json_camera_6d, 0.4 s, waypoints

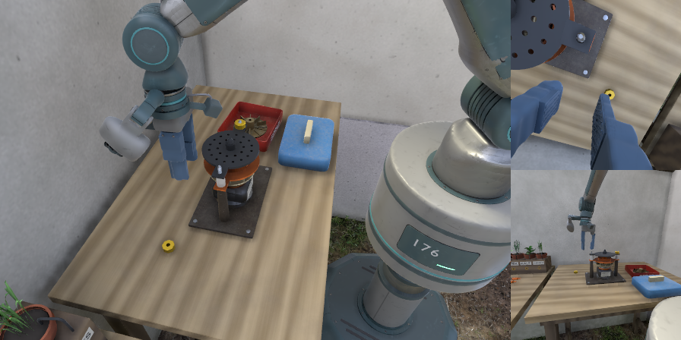R -141 2 631, 0 76 65, -15 64 -76, 38. Base. Camera 620, 0 -72 -69
{"arm": {"position": [-0.141, 0.002, 0.631], "rotation": [0.989, 0.098, -0.113, -0.150, 0.638, -0.755], "gripper": 0.038}, "base": [0.000, 0.000, 0.000]}

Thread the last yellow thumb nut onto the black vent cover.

{"arm": {"position": [-0.169, 0.096, 0.649], "rotation": [0.852, -0.368, 0.372, 0.521, 0.544, -0.657], "gripper": 0.038}, "base": [0.000, 0.000, 0.000]}
